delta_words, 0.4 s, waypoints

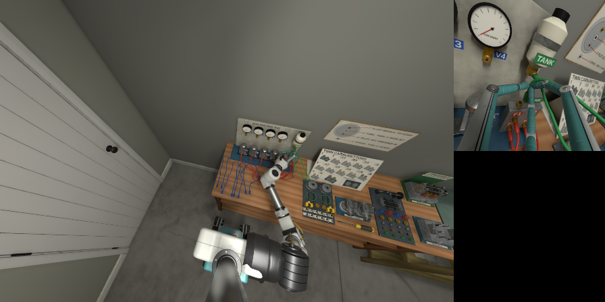R 470 969 561, 66 25 71, 72 8 -69, 2, tips 0 -7 200, 7 6 199, 0 6 198. Base. Camera 1184, 0 86 51, 100 0 0

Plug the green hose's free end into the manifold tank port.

R left 2 down 2 away 4 tipaway 3 tipleft 1 open 33t500526489i472481484m523480485
